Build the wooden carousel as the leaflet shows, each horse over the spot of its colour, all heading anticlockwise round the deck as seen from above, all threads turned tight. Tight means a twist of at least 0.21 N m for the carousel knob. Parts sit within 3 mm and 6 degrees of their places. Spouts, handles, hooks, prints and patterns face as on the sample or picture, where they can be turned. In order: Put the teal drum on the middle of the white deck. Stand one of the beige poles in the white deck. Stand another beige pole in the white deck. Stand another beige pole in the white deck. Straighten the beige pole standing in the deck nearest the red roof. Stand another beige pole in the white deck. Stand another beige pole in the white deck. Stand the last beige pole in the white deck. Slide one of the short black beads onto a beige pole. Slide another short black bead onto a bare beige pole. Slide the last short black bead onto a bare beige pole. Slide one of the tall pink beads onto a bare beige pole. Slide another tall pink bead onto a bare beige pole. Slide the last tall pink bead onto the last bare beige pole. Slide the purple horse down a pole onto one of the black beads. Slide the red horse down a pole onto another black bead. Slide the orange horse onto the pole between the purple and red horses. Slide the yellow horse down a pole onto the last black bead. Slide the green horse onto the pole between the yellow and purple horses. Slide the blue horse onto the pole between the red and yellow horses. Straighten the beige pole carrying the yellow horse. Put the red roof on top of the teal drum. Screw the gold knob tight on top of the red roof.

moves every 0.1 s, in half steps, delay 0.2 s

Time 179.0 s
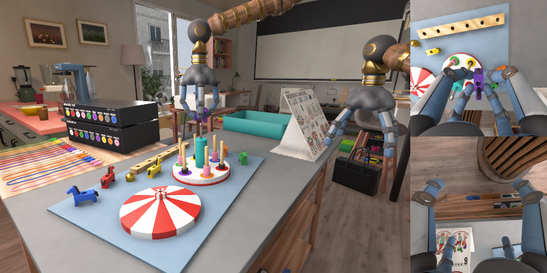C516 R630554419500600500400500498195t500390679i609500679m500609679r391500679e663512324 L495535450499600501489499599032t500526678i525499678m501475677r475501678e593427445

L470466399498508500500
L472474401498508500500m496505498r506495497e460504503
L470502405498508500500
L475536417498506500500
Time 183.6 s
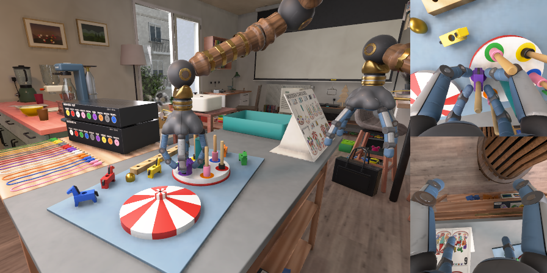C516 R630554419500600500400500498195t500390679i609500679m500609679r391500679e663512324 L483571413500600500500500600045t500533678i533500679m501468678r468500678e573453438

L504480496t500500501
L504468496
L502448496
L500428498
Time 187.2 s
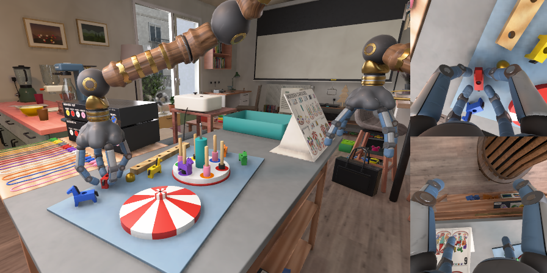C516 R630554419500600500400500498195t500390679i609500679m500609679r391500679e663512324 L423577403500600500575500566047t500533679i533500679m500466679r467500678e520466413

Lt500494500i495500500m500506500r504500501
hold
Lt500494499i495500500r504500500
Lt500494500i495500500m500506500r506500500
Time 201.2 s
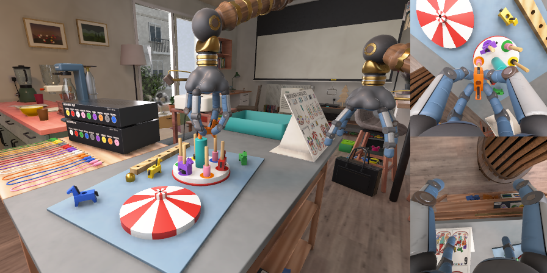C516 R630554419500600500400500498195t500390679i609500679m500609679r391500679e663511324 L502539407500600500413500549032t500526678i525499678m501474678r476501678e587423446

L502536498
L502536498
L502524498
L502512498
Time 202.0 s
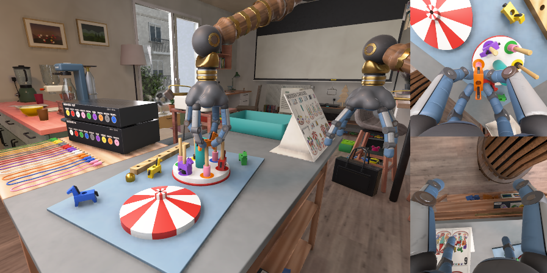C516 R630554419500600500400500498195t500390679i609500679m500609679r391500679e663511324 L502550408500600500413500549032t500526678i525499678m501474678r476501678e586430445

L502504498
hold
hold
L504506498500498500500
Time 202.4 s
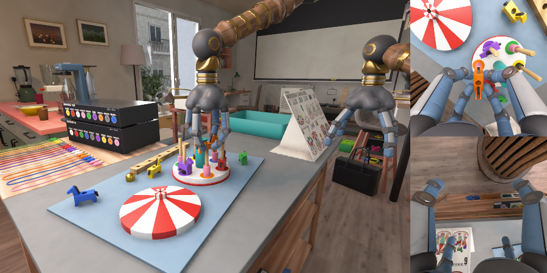C516 R630554419500600500400500498195t500390679i609500679m500609679r391500679e663511324 L502552408500600500413500549032t500526678i525499678m501474678r476501678e585431445

L504518498
L502532498
L502542498
L502546498
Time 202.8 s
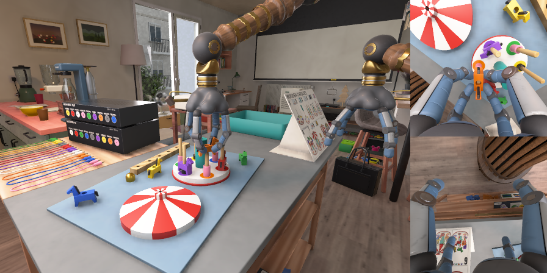C516 R630554419500600500400500498195t500390679i609500679m500609679r391500679e663511324 L502554408500600499413500548032t500526678i525499678m501474678r476501678e585432444

L502542498
L502530498
L502518498
hold
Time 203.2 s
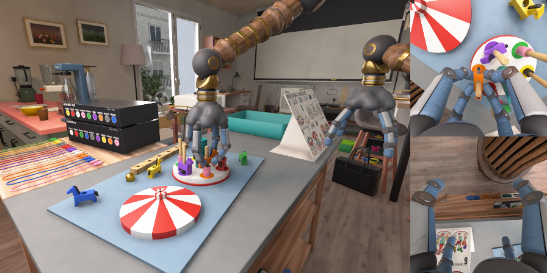C516 R630554419500600500400500498195t500390679i609500679m500609679r391500679e663511324 L502564408500600499413500549032t500526678i525499678m501474678r476501678e583439443

hold
hold
L502498498t500497499i497503499m497503499r503497499
Lt500501500i499500500m500501500r501500500
Li501500500m500499500r499500500
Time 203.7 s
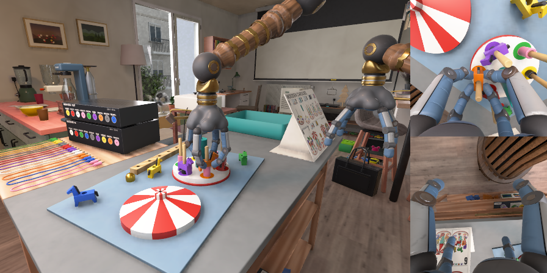C516 R630554419500600500400500498195t500390679i609500679m500609679r391500679e663511324 L502566408500600500413500549032t500526678i525499678m501474678r476501678e583440442

Lt500502500i502501500m500498500r498499500
Lt500502500i503501500m499497500r497499500
Lt500503500i503501500m499497500r497499500
Lt500504500i504501500m499496500r496499500
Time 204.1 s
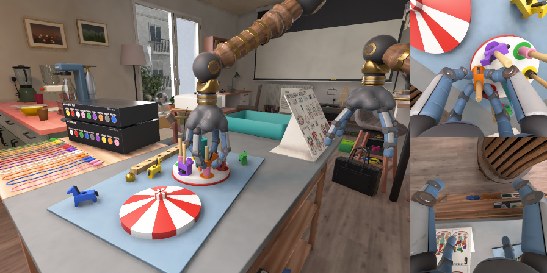C516 R630554419500600500400500498195t500390679i609500679m500609679r391500679e663511324 L502566408500600500413500549035t500528678i527498678m502473678r474502678e583440442

Lm500498500
Li503501500m500498500r496499500
Lt500501500i503501500m500498500
L502488500i502501501m499498501r497499501
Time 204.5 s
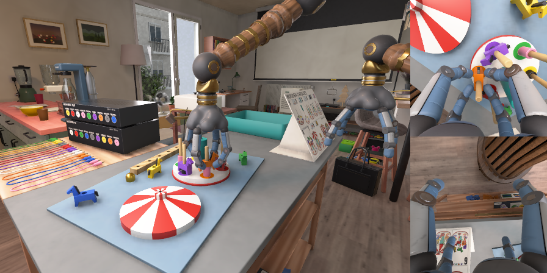C516 R630554419500600500400500498195t500390679i609500679m500609679r391500679e663511324 L502566408500600500413500549043t500532678i530499678m501469678r470501678e583440442

L502472500
L502448498t500501501e502462512
L500426496500504500500
L490418500500518500500
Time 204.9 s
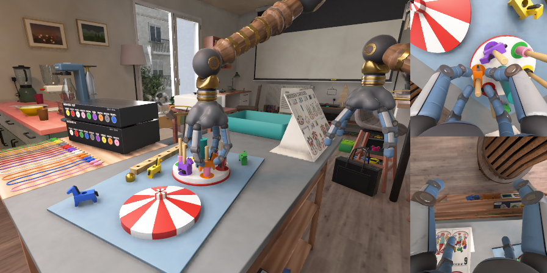C516 R630554419500600500400500498195t500390679i609500679m500609679r391500679e663511324 L502562408500600500413500549046t500532678i533500679m500467679r467500679e584439443

L476422505500538500500
L464440507500554498500
L456466510500564498500
L454486510500566500500
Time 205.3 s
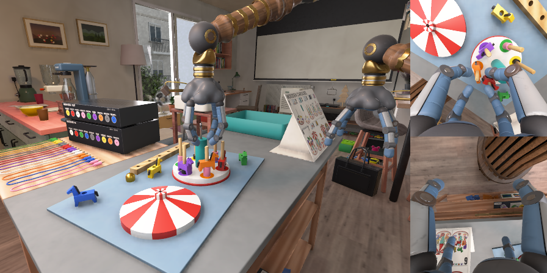C516 R630554419500600500400500498195t500390679i609500679m500609679r391500679e663512324 L499547408499600500421499561047t500533679i533500679m500467679r467500679e585431445

L454498510500566500500
L456504510502568500500e476542489
L456506510502568500500e473542487
L456508510502566500500e473544485
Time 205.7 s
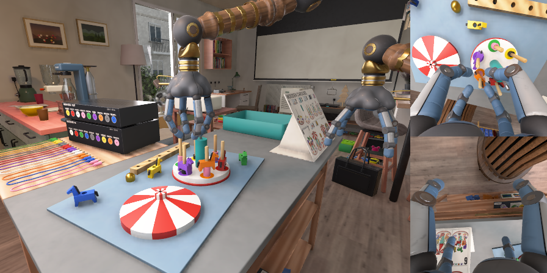C516 R630554419500600500400500498195t500390679i609500679m500609679r391500679e663512324 L488543411500600499465501594047t500533679i533500679m500467679r467500679e582438443

L456510510502566502500e473544485
L456510510502568502500e471544483
L454510510500568500500e469542481
L456510512500566500500
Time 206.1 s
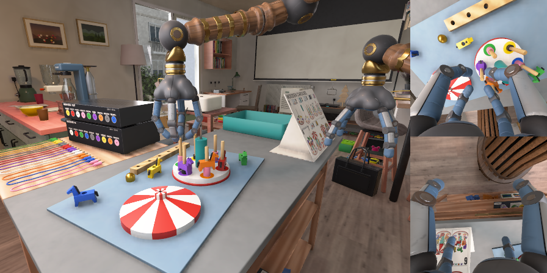C516 R630554419500600500400500498195t500390679i609500679m500609679r391500679e663512324 L478545414500600500516500599047t500533679i533500679m500467679r467500679e576447440

L456512510502566502500
L456516510502566502500
L456522510502566500500
L458534510502564500500e459538474
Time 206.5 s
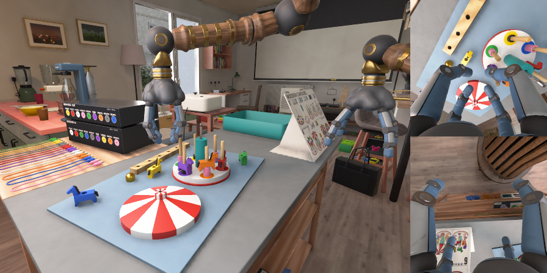C516 R630554419500600500400500498195t500390679i609500679m500609679r391500679e663511324 L467548417500600499563500578047t500533679i533500679m500467679r467500679e569457435

L460548507502562502500e461540471
L470552507502548502500
L484546503502526502500
L496528500
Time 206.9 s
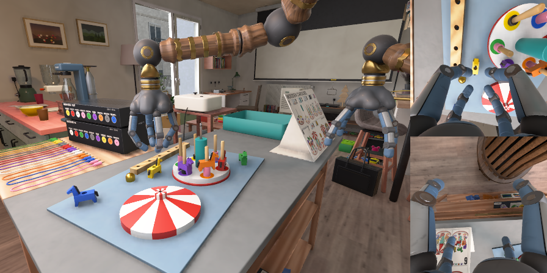C516 R630554419500600500400500498195t500390679i609500679m500609679r391500679e663512324 L458558419501600499592500540047t500533679i533500679m500467679r467500679e560466429

L502510498
L502500498
L502498498500500500500
hold
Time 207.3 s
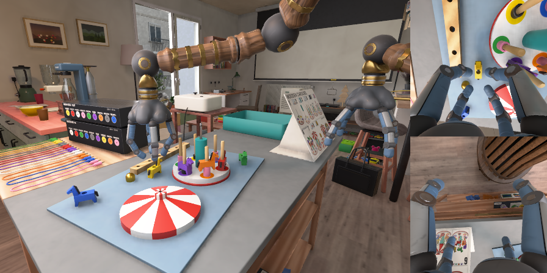C516 R630554419500600500400500498195t500390679i609500679m500609679r391500679e663512324 L456563420500600500594500533047t500533679i533500679m500467679r467500679e558470426

hold
L502512498
L502530498
L502542498
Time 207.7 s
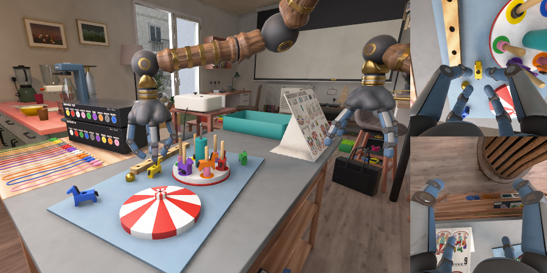C516 R630554419500600500400500498195t500390679i609500679m500609679r391500679e663512324 L456564420500600500594500533047t500533679i533500679m500467679r467500679e558470426

L502548498502502502500
L502540496e492512488
L502526498500500500500
L502512500
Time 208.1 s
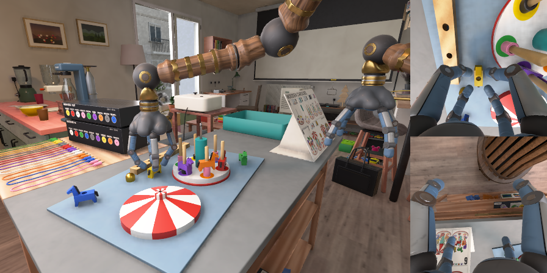C516 R630554419500600500400500498195t500390679i609500679m500609679r391500679e663512324 L456574419500600500595500532047t500533679i533500679m500467679r467500679e557474423

hold
hold
hold
Lt500494500i494500500m500505500r505500500
hold
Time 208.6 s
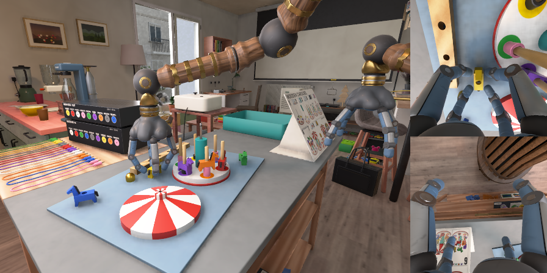C516 R630554419500600500400500498195t500390679i609500679m500609679r391500679e663511324 L456576420500600500595500533047t500533679i533500679m500467679r467500679e556474422

Lt500494500i494500500m500505500r505500500
Lt500494500i494500500m500505500r506500500
Lt500499500i499500500m500505500r506500500
Lt500497499i497501499m500502499r503500499
